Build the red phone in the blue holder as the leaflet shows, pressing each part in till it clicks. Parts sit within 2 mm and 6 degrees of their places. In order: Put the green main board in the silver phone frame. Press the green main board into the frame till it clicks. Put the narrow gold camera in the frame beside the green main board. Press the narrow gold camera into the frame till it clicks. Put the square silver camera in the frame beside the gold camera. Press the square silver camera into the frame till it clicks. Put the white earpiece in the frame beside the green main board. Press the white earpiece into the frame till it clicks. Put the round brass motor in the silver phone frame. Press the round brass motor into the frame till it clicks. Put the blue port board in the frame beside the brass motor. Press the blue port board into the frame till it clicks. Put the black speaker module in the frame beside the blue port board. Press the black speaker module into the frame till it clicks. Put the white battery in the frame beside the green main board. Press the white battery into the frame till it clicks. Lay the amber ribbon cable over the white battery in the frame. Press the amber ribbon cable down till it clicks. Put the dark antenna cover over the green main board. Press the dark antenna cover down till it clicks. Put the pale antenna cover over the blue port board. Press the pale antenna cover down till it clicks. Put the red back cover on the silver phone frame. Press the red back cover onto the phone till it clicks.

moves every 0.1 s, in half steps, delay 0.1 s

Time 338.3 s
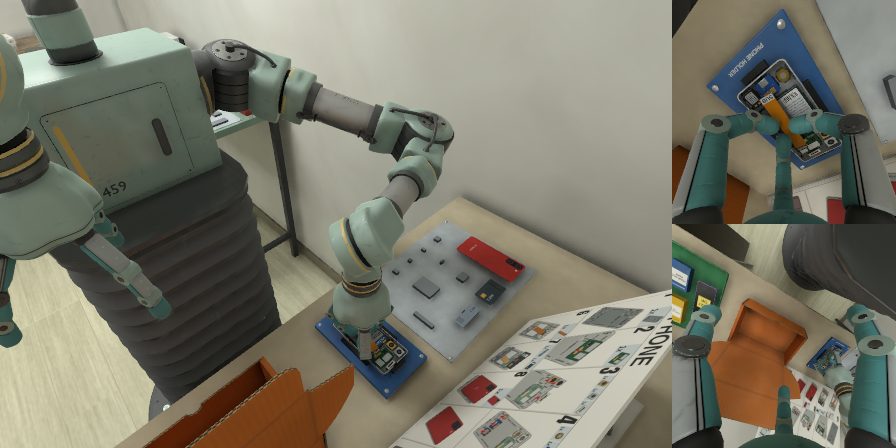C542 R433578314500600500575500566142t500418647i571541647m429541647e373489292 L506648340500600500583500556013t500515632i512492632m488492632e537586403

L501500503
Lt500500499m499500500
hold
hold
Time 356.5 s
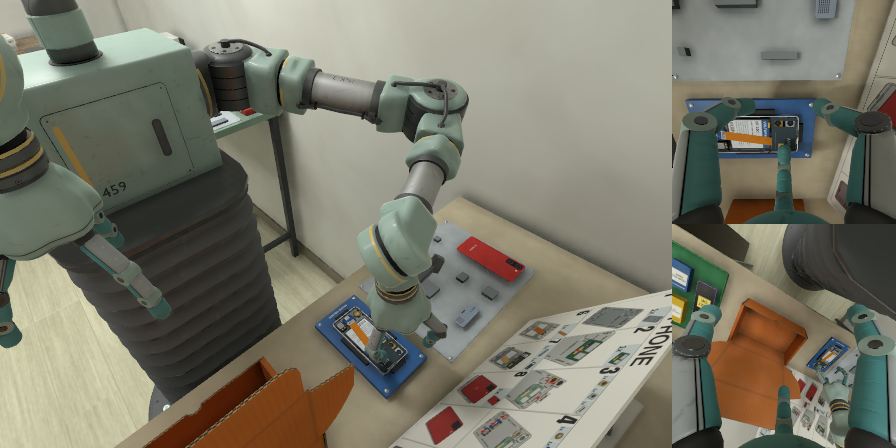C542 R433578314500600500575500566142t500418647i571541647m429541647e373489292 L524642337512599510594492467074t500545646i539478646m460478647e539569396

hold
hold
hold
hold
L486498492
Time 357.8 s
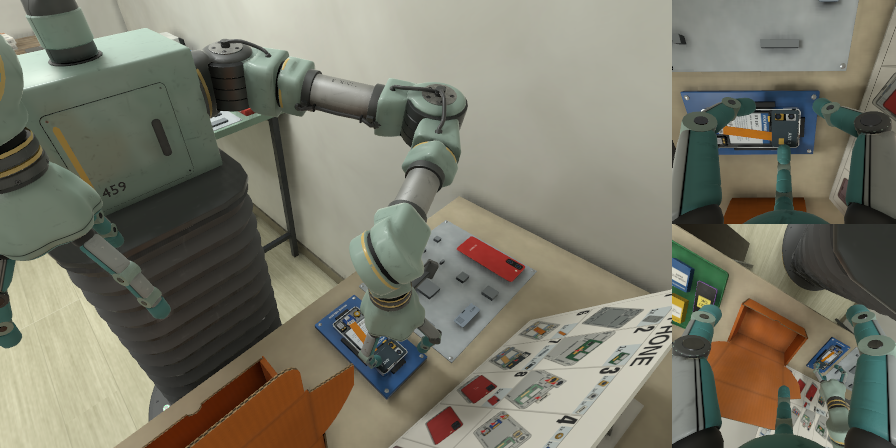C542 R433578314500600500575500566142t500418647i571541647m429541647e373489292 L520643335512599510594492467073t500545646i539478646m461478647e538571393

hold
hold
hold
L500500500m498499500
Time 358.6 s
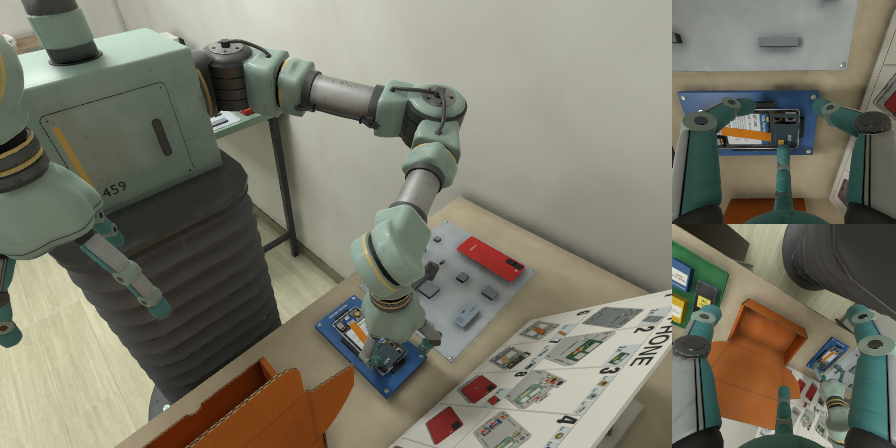C542 R433578314500600500575500566142t500418647i571541647m429541647e373489292 L521643334512599510594492467074t500545646i539478646m461477647e538571393

L514484517m499500500
L522488526m501501499
L526490528
L520492522m501500500
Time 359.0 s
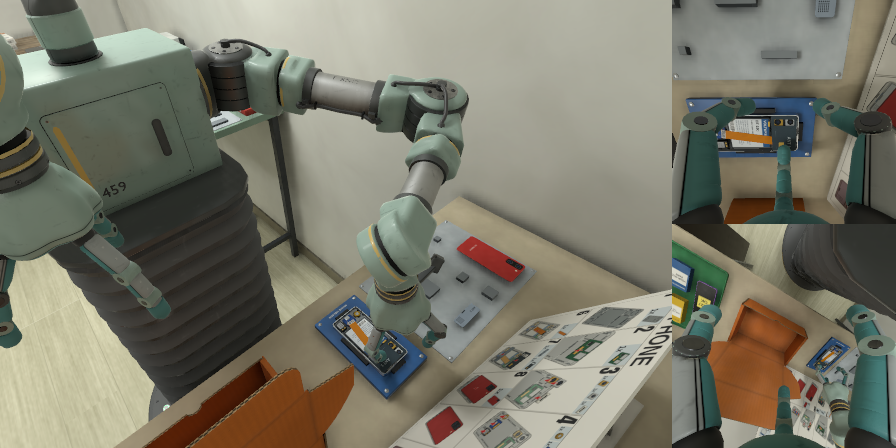C542 R433578314500600500575500566142t500418647i571541647m429541647e373489292 L523641337512599510594492467074t500545646i539478646m461477646e538569396

L511496513
hold
hold
hold
L498506499499500502500
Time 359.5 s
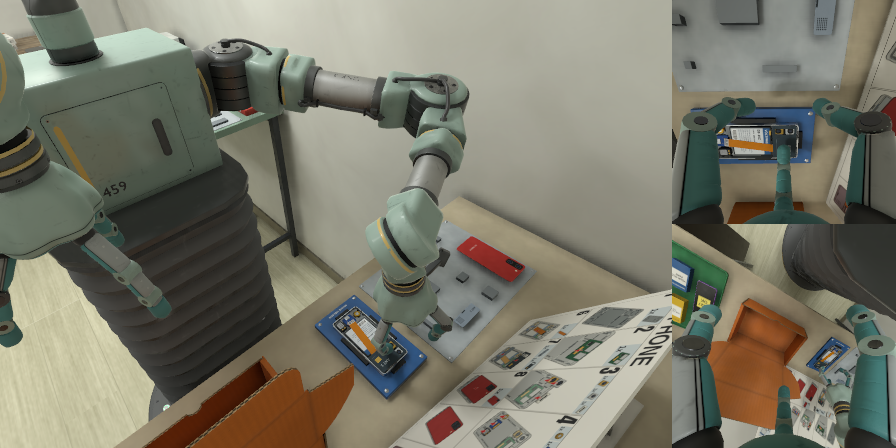C542 R433578314500600500575500566142t500418647i571541647m429541647e373489292 L526641339512599510594492467074t500545646i539478646m461477647e539569399

L500514500
L499522502498500504500
L501524503
L500526504
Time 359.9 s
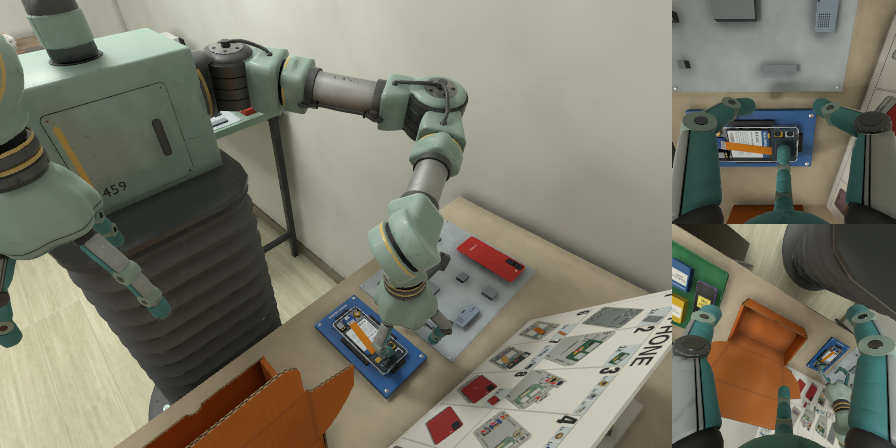C542 R433578314500600500575500566142t500418647i571541647m429541647e373489292 L526644339510599509594493467073t500545646i539478646m462477646e539571400

L502532505
L502536508m498500501
L504538509
L506536510
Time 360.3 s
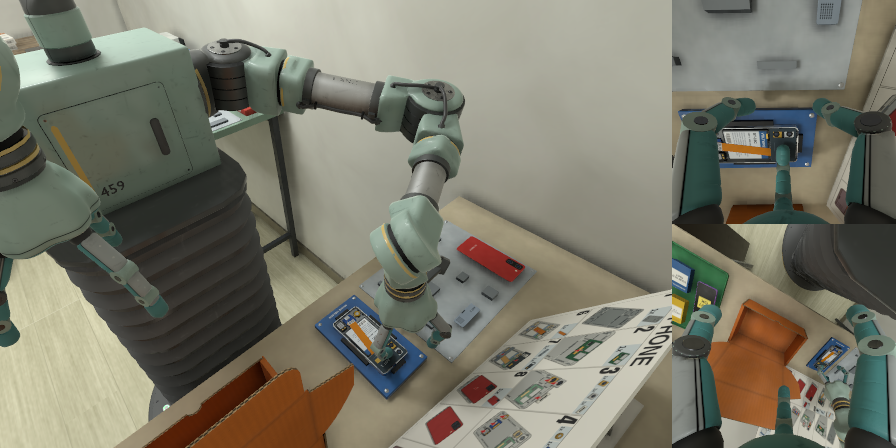C542 R432578314500600500575500566142t500418647i571541647m429541647e374489292 L525645338509599507594494467072t500545646i539478646m464478643e539572400

L506532510m494499505
L506520510m493499506
L501504510m492499507
L501486507m491499507
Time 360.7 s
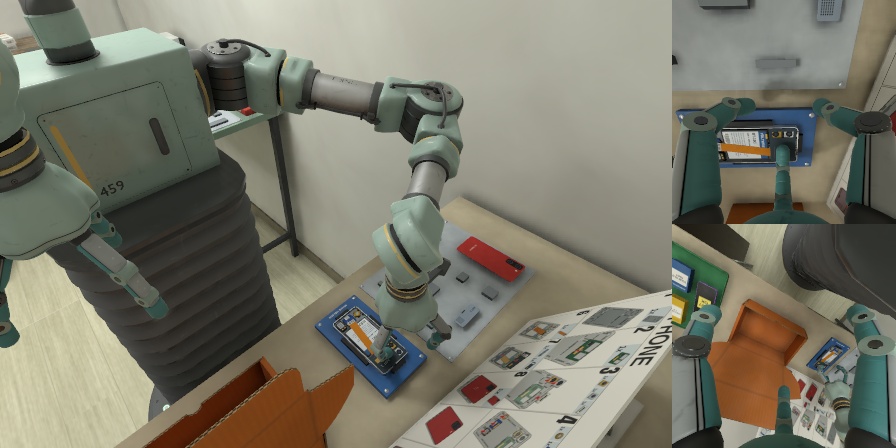C542 R432578314500600500575500566142t500418647i571541647m429541647e374489291 L526645338508600506594495467072t500545646i539478646m464478644e539573401

L499474506m491499506
L498476504m492499504
hold
Lm502500498
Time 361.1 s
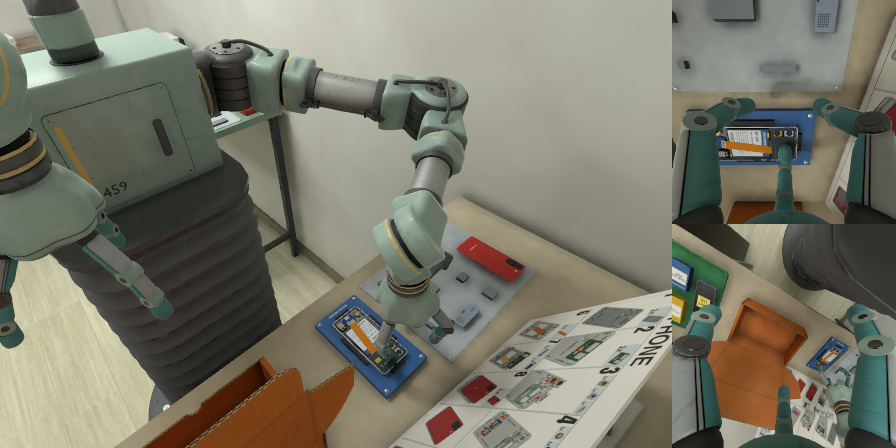C542 R434578314499600500575500566142t500418647i571541647m429541647e374489292 L526642339509599509594494467077t500545646i539478646m456477650e540570400

L495494502m505501497
hold
Lm502500498
L509494505500496500500t500493493i492504490m507503492
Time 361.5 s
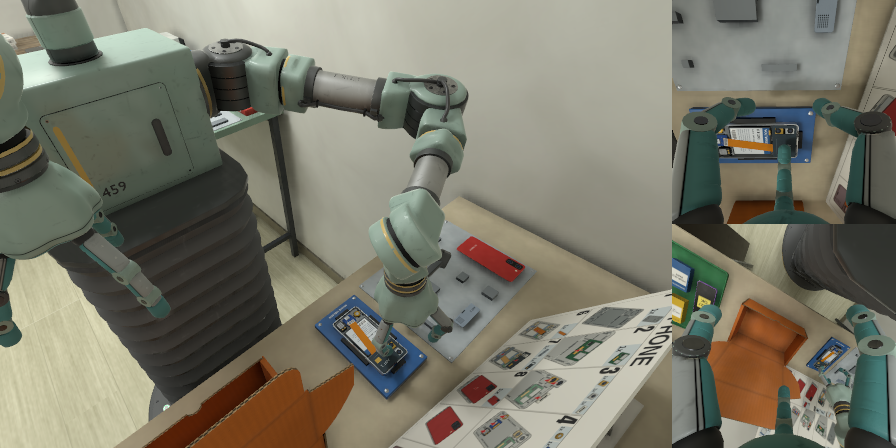C542 R433578314500600500575500566142t500418647i571541647m429541647e373489292 L526642339510599509594493467074t500545646i539478646m460478647e539569400

L526490510497490501500t500488489i489506486m511506486
L549486518496478503500t500488488i490506489m511506488
L569488524493468505500t500490493m509505493
L582494529492462507500i497502499m503502498
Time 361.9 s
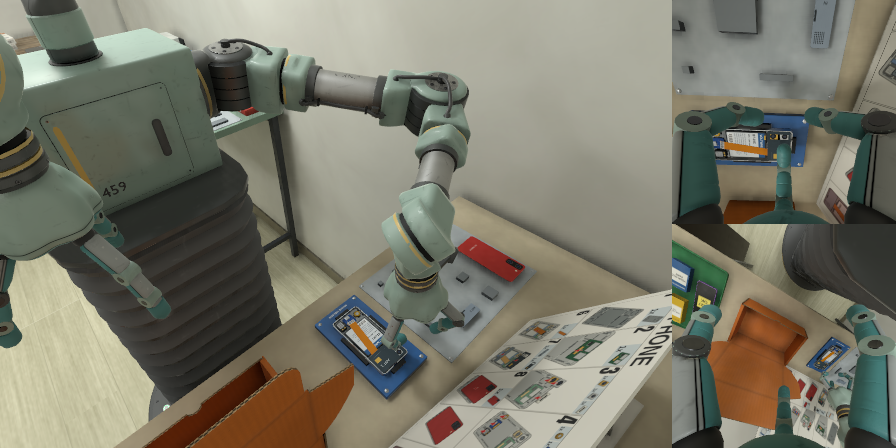C542 R433578314500600500575500566142t500418647i571541647m429541647e373489292 L531640340509599509596494474047t500532634i527484634m472484634e540569402

L587498532492458507500i496502499m503502499
L587506532490458506500t500499501i494503497m506503497
L587512529490458506500t500493499i481511489m519511489
L580522528491460504500t500499499i500500501m500500501
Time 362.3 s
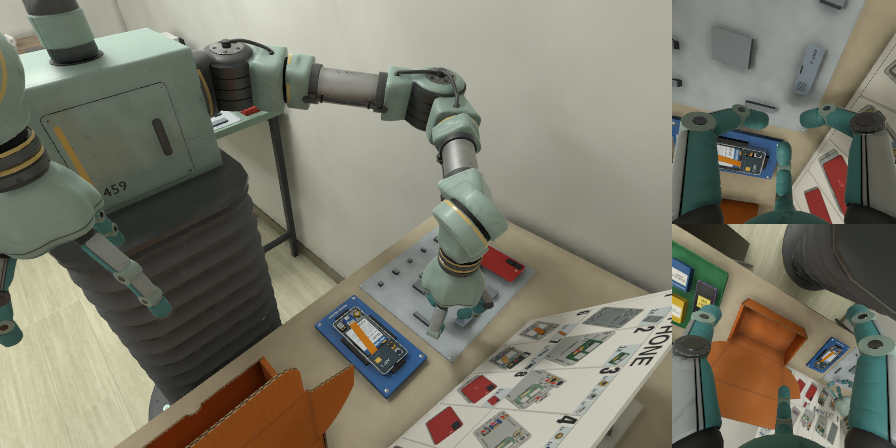C542 R433578314500600500575500566142t500418647i571541647m429541647e373489292 L547641345502600504600498500029t500526634i518490629m482490629e541571413

L569528524491462504500i505497503m495497503
L549526520493470501500
L526516512
L509504505
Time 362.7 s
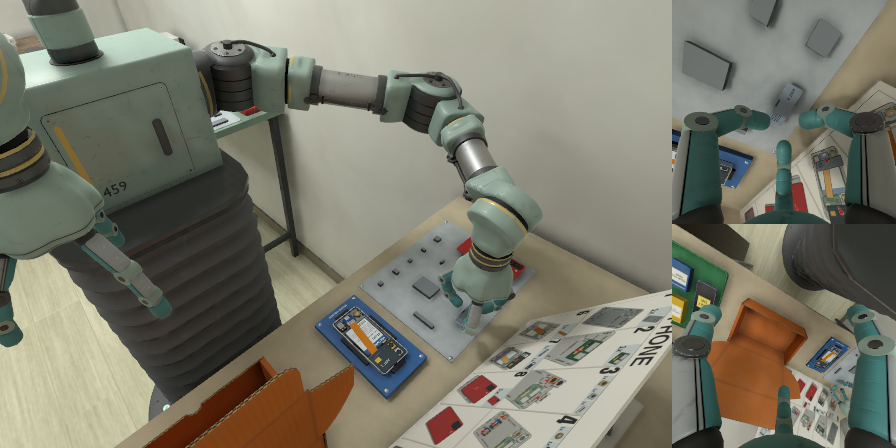C542 R433578314500600500575500566142t500418647i571541647m429541647e373489292 L557646349500600500598500519036t500526632i522487632m478487632e541574416

hold
L497496501500500500500
hold
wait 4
L496496500
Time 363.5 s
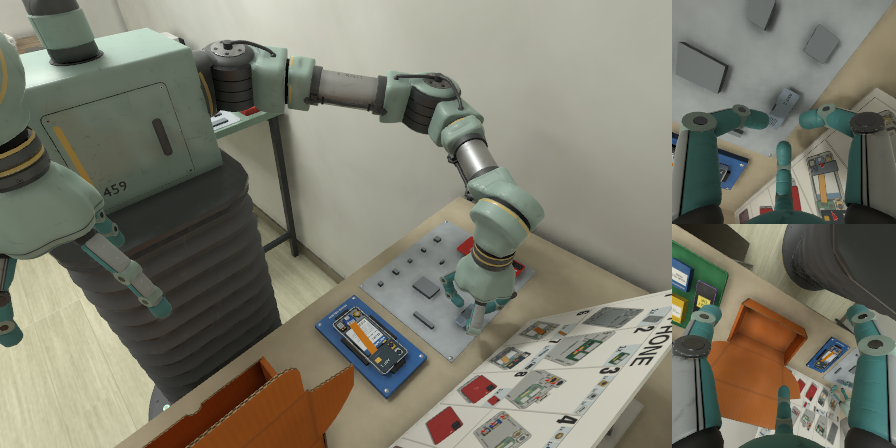C542 R433578314500600500575500566142t500418647i571541647m429541647e373489292 L557646349500600500598500519037t500527632i523487632m477487632e541574417

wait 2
L499510506
L502522513500498500500
L503532515
L501528510
L500518504
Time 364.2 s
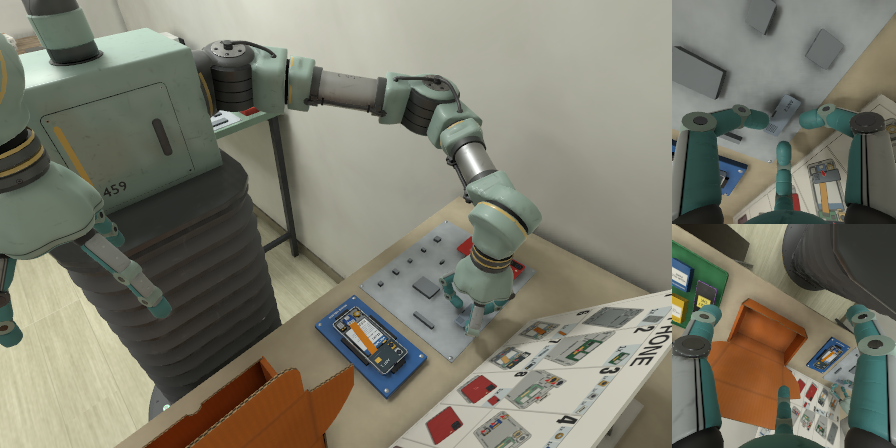C542 R433578314500600500575500566142t500418647i571541647m429541647e373489292 L558650350500600500598500520037t500527632i523487632m477487632e541577418

L497506501
hold
hold
hold
